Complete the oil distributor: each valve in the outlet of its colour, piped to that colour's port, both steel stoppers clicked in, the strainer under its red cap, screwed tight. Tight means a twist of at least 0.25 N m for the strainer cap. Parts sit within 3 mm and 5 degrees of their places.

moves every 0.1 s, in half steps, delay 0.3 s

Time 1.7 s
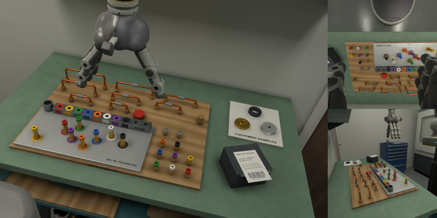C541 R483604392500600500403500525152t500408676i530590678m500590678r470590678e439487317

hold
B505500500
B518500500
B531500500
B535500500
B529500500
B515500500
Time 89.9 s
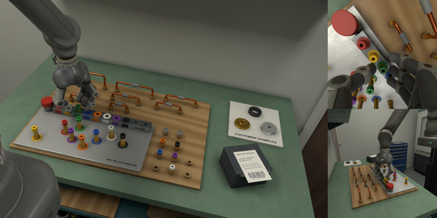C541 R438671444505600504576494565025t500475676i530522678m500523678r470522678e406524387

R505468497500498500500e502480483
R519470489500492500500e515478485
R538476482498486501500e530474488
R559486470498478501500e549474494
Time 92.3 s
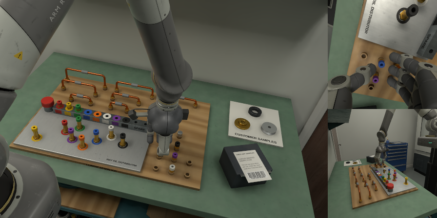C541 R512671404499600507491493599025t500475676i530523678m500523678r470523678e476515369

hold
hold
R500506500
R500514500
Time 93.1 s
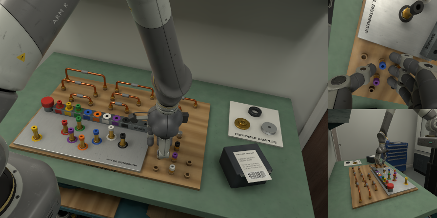C541 R512673403499600507491493599025t500475676i530523678m500523678r470523678e477516370

R500506500
hold
hold
Rt500505500i500495500m500496500r500495500
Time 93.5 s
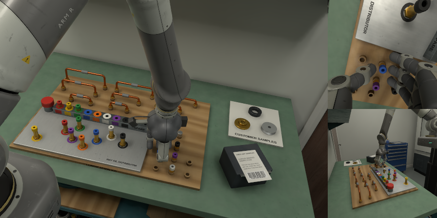C541 R512677403499600507491493599025t500475676i530523678m500523678r470523678e479519371

hold
Rt500505500i500495500m500496500
Rt500505500i500494500m500496500r500495500
Rt500505500i500495500m500496500r500495500
Rt500505500i500494500m500496500r500495500
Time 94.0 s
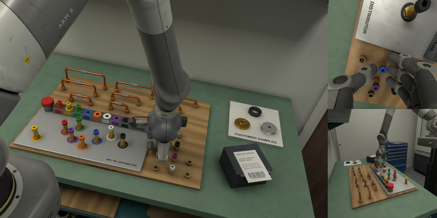C541 R512677403499600507491493599018t500479676i530519678m500520678r470518678e479519371

Rt500501500i500494500m500501500r500495500
Ri500494500m500501500r500495500
Ri500494500r500495500
Rr500495500
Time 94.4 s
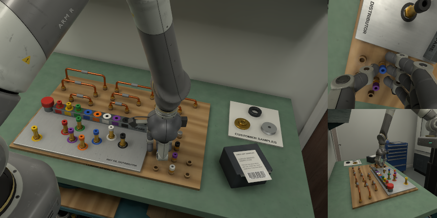C541 R512677403499600507491493599013t500482676i530512678m500518678r470513678e479519371

Rt500504498i500499499m500498499r500500499
Rt500505498i500500499m500497499r500501499
R500496500
R500488500t500504499m500496499r500499500
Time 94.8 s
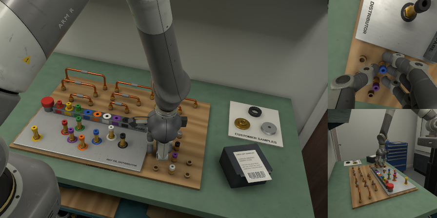C541 R512677403499600507491493599014t500482676i530507678m500519678r470508678e479519371

R500476500i500499500r500499500
R500464500
R489462506500504500500
R474468514498510501500
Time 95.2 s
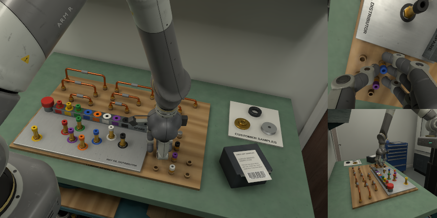C541 R512675403499600507491493599012t500484675i530507678m500519678r470509677e479518371

R455474527497518499500
R437478539499526498500
R425478546500532500500
R418478550500534500500
